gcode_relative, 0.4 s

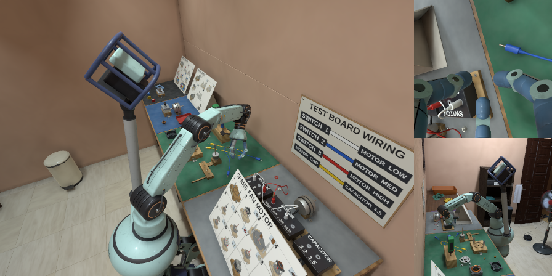R 436 167 121, -38 -50 -78, 62 48 -61, 30, tips 0 -23 147, 20 11 147, -20 12 147. Base. Camera 101 -639 899, 18 78 -59, 95 -29 -9

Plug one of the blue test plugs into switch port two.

G91 G1 X-9.5 Y35.8 Z-34.8 A6.3 B9.3 C12.9 S30.0
